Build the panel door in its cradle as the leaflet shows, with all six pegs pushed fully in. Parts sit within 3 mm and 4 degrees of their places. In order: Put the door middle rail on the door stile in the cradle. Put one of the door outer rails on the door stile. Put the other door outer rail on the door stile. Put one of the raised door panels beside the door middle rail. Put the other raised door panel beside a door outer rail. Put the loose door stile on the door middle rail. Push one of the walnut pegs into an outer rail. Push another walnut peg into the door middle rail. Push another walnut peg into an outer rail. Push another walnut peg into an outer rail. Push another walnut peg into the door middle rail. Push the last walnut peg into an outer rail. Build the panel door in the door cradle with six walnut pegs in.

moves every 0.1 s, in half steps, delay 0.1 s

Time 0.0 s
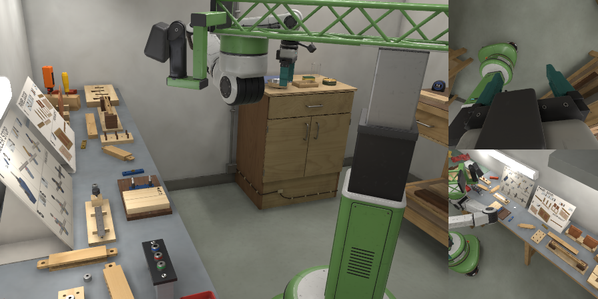C522 R563584623500600500537500593094e479541618

hold
R500496500
R500484500e500486500
R500470500e500470500
R502458499e500458500
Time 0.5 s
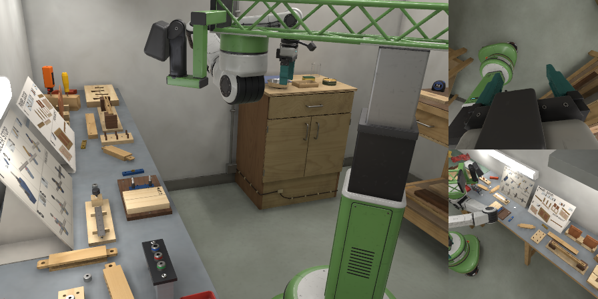C522 R563580623500600500537500593094e479537618

R500448500e502452499
R500448500e502452499
R500454500e500456500
R500456500e500456500
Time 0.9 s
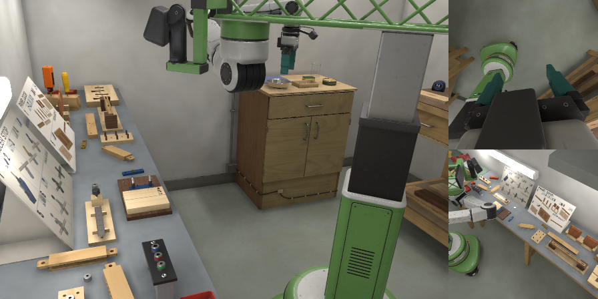C522 R563571623500600500537500593094e479530617

R500456500e500456500
R500456500e500456500
R500456500e500456500
R502456499e500456500
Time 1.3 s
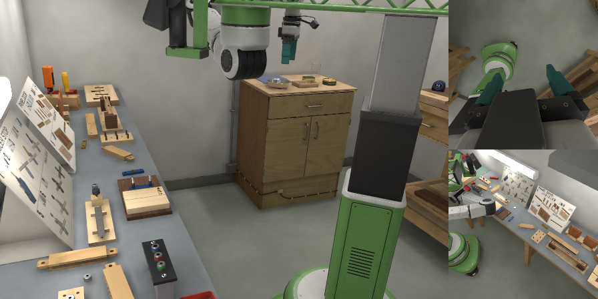C522 R563560623500600500537500593094e479518617

R502458499e500458500
R500462500e500460500
R500470500e498466501
Re499482503
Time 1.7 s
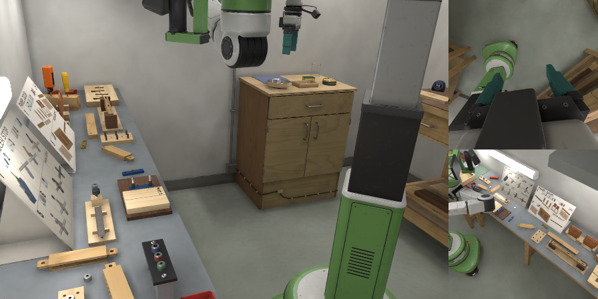C522 R563553623500600500537500593094e479510618

hold
hold
hold
hold
hold
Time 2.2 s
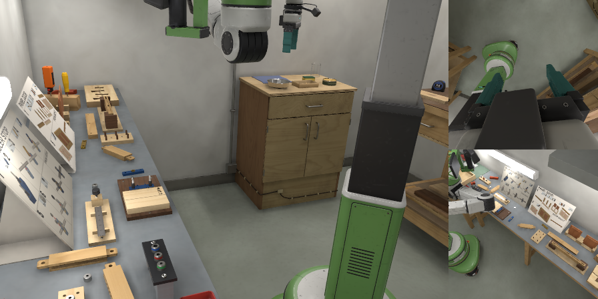C522 R563552623500600500537500593094e479509618

R491500496493496492500
R479502491487492484500
R464506488479486475500
R457508484471482468500
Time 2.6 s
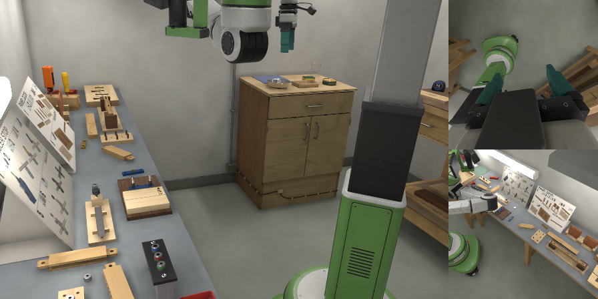C522 R559553622511599492532504595094e470515615

R452508483466480462500
R449506482466480459500
R447506481466480459500
R445506482466480459500
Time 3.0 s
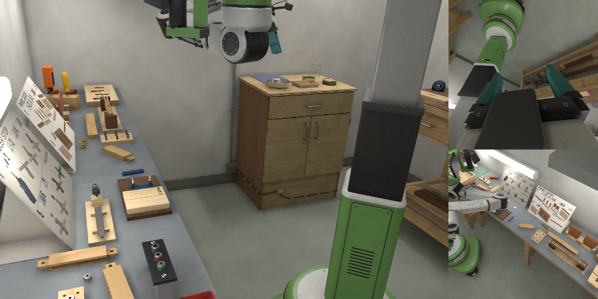C522 R549555618541587472521520596094e451535604

R446504484466478457500
R446502484466478457500
R445502482466480459500
R444500485466480459500
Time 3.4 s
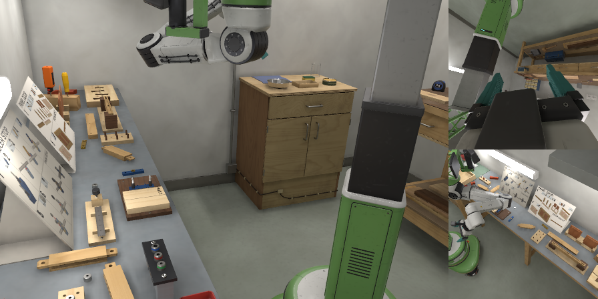C522 R538556615566565463516536592094e441551590

R442500486466478459500
R441500487468478458500
R438500486470478457500
R435498485470478457500
